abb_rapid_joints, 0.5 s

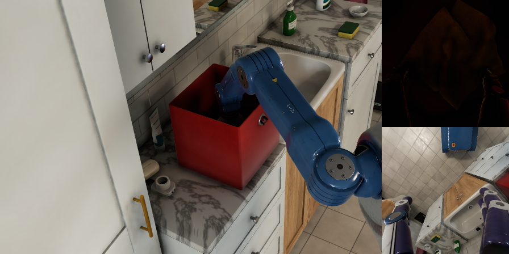R joints 161 0 85 0 -75 -90, 546 -227 382, 0 0 -100, 0 100 0, 126, tips 0 -75 146, 12 74 147, -12 74 147. L joints 113 12 70 -8 -42 89, 631 324 19, 1 1 -100, 9 -100 -1, 126, tips 0 78 144, 12 -72 147, -12 -73 146. Torso joints 777. Camera -574 575 1126, 77 -8 -63, -18 -98 -10
T_ROB_R: MoveAbsJ [160.9,0.0,84.9,0.0,-75.1,-90.0], vmax, fine, tool0;
T_ROB_R: g_MoveTo 126.1;
T_ROB_R: Set_thumb [0.0,-74.9,145.6];
T_ROB_R: Set_index [11.5,73.6,146.7];
T_ROB_R: Set_middle [-11.5,73.6,146.7];
T_ROB_L: MoveAbsJ [113.2,12.2,69.8,-7.8,-41.5,89.5], vmax, fine, tool0;
T_ROB_L: g_MoveTo 126.1;
T_ROB_L: Set_thumb [0.0,78.3,143.7];
T_ROB_L: Set_index [11.5,-72.5,146.8];
T_ROB_L: Set_middle [-11.5,-73.3,146.3];
Set_torso [776.9];

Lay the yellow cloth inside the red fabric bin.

T_ROB_R: MoveAbsJ [160.4,0.0,84.3,0.0,-75.3,-90.0], vmax, fine, tool0;
T_ROB_L: MoveAbsJ [111.3,12.4,68.2,-6.9,-41.6,88.6], vmax, fine, tool0;
T_ROB_L: Set_thumb [0.0,79.9,142.0];
T_ROB_L: Set_index [11.5,-89.9,138.5];
T_ROB_L: Set_middle [-11.5,-83.8,140.8];
